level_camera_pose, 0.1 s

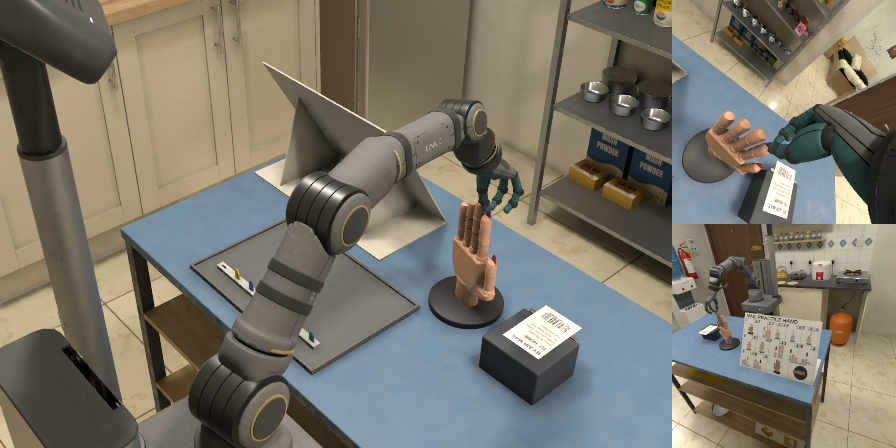R 255 865 1213, -8 100 -5, 87 9 48, 10, tips 18 35 104, 18 46 103, 4 68 106. Base. Camera 1111, 0 59 80, 100 0 0
R564716553492600495587509548010t500500500i500500500m500500500 B500500500

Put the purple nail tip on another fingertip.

R564718553492600495588509547000t501504499i500497499
